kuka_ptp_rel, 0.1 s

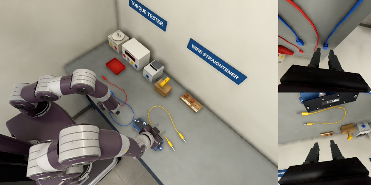R joints 31 0 37 121 -47 -31 22, 450 -322 220, 75 0 -67, 1 100 0, 38. L joints -40 63 -2 108 138 -52 -11, 354 96 41, -1 70 -72, -100 -2 0, 29. Torso joints 769. Base. Camera 222 -388 996, 33 33 -88, 74 -67 3

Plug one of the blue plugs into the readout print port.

L: PTP_REL {A1 0.25, A2 0.73, A3 0.30, A4 -0.38, A5 -0.59, A6 0.50, A7 0.54}
